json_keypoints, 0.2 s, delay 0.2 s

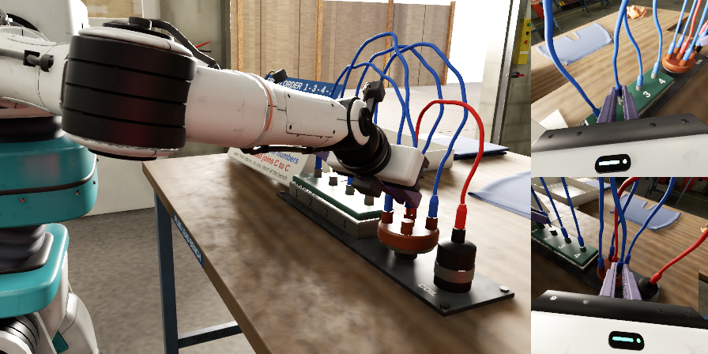R 627 -246 132, 71 42 -57, 51 -86 0, 13. L 632 63 126, 72 -40 -56, -48 -87 0, 13. Base. Camera 190 -866 380, 28 92 -28, 96 -30 0
{"right": {"points": [542.4, -296.3, 200.7, 618.7, -231.6, 132.4, 635.7, -260.2, 132.5]}, "left": {"points": [544.6, 111.4, 192.7, 623.6, 48.5, 125.6, 639.7, 77.6, 125.6]}, "base": [0.0, 0.0, 0.000]}

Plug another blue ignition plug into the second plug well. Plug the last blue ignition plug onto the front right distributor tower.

{"right": {"points": [541.6, -296.5, 186.0, 621.3, -237.4, 117.8, 631.7, -254.8, 117.9]}, "left": {"points": [544.8, 111.3, 177.9, 626.9, 54.1, 110.9, 636.7, 71.8, 110.9]}, "base": [-0.1, 0.0, 0.000]}
